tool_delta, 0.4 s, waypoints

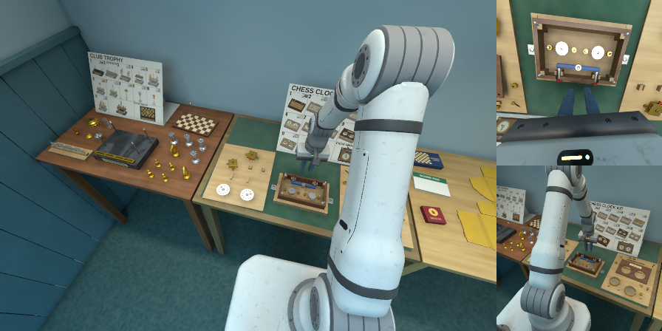R 230 675 509, -1 100 0, -100 -1 9, 20. Base. Camera 764, 0 79 61, 100 0 0

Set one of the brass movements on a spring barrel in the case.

R482598499501500435500
